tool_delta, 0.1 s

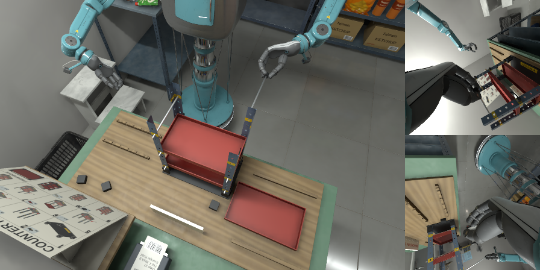R -366 760 683, 60 15 -79, 47 73 50, 16, tips 15 31 124, 24 62 125, 7 62 125. L 220 625 613, -43 27 -86, 90 2 -44, 7, tips 16 -36 124, 24 -58 126, 6 -56 125. Base. Camera 1785, -1 86 51, 100 1 0

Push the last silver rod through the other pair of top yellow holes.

R500500500500500500501t500500500i500499500m500500500 L498500505498505499493t502483494i498511496m499507496 B500500500
